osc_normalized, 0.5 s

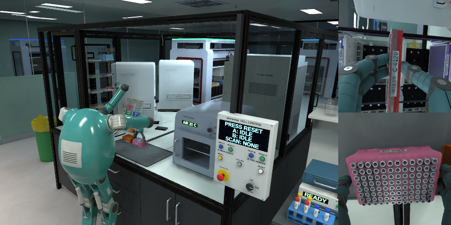R 546 -126 45, 1 1 -100, 33 94 1, 126, tips 0 -76 145, 12 75 147, -12 75 146. L 646 169 526, 63 76 -13, -4 -14 -99, 12, tips 0 14 144, 12 -14 146, -12 -15 146. Base. Camera -1442 -1201 938, 90 35 -26, 37 -93 1

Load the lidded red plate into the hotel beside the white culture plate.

[0.000, 0.000, 0.000, 0.000, 0.000, 0.000, -1.00, 0.000, 0.000, 0.000, 0.000, 0.000, 0.000, 0.000, 0.000, 0.000, 0.074, 0.159, -0.042, 0.019, 0.008, 0.015, 0.99, 0.000, 0.000, 0.000, 0.000, 0.000, 0.000, 0.000, 0.000, 0.000, 0.000, 0.000, 0.000]
